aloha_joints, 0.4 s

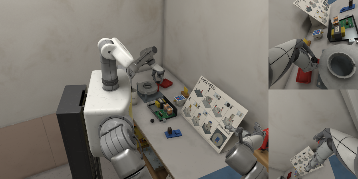R joints 29 42 -5 110 -97 57 -116, 578 -105 436, -7 97 -24, 99 4 -12, 104, tips 9 -10 133, 25 112 135, 7 113 135, -11 113 131. L joints 0 57 41 55 76 -92 -78, 337 814 92, 0 0 -100, -86 51 0, 13, tips 15 -31 134, 17 -71 135, 7 -48 68, -11 -47 60. Torso joints 810. Base. Camera 144 -897 1165, 0 83 -55, 100 -3 -4
[0.006, 1.003, 0.719, 0.964, 1.330, -1.607, -1.369, 0.12, 0.015, -0.031, 0.134, 0.017, -0.071, 0.135, 0.007, -0.048, 0.068, -0.011, -0.047, 0.060, 0.513, 0.728, -0.085, 1.925, -1.687, 0.996, -2.020, 1.00, 0.009, -0.010, 0.133, 0.025, 0.112, 0.135, 0.007, 0.113, 0.135, -0.011, 0.113, 0.131, 0.810, 0.000, 0.000, 0.000]

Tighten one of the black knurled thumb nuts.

[-0.121, 0.777, 0.838, 1.395, 0.991, -1.360, -0.613, 0.17, 0.015, -0.028, 0.134, 0.017, -0.074, 0.135, 0.007, -0.048, 0.068, -0.011, -0.046, 0.060, 0.513, 0.727, -0.086, 1.923, -1.686, 0.996, -2.022, 1.00, 0.009, -0.010, 0.133, 0.025, 0.112, 0.135, 0.007, 0.113, 0.135, -0.011, 0.113, 0.131, 0.810, 0.000, 0.000, 0.000]
